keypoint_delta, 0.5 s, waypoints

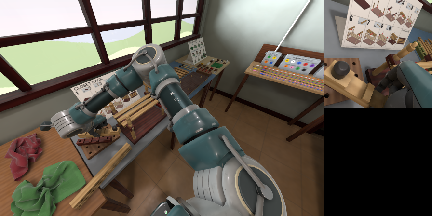R -321 479 316, 0 100 -1, -8 1 100, 14, tips 14 27 124, 15 67 125, 6 45 63, -10 43 56, -22 42 51. Base. Camera 670, 0 70 71, 100 0 0

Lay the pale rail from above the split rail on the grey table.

R485607457511501515493501479t501514496i502486496m500500500r500500500l501500500 B500500500
